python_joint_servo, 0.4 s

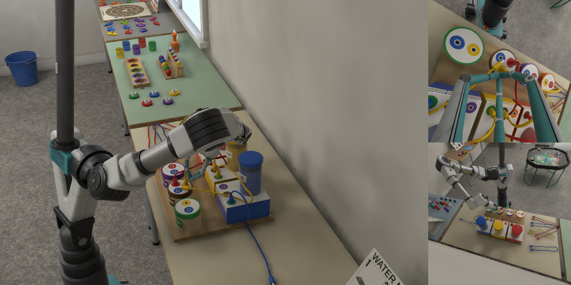R joints -21 137 19 116 -29 57 138, 433 -132 152, -23 37 -90, 50 84 22, 0, tips 0 -7 199, 5 2 200, -5 2 199. Torso joints 201. Base. Camera -390 -1326 1224, 52 66 -54, 78 -63 -3
arm.servo_j([-0.369, 2.394, 0.324, 2.022, -0.504, 0.994, 2.417])
arm.gripper.move(0.000)
arm.move_thumb(0.000, -0.007, 0.199)
arm.move_index(0.005, 0.002, 0.200)
arm.move_middle(-0.005, 0.002, 0.199)
torso.move(0.201)
base.move(0.000, 0.000, 0.000)

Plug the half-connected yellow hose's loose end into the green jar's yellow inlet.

arm.servo_j([-0.378, 2.393, 0.319, 2.029, -0.510, 0.977, 2.413])
arm.move_thumb(0.000, -0.004, 0.198)
arm.move_index(0.000, -0.002, 0.197)
arm.move_middle(0.000, -0.002, 0.197)
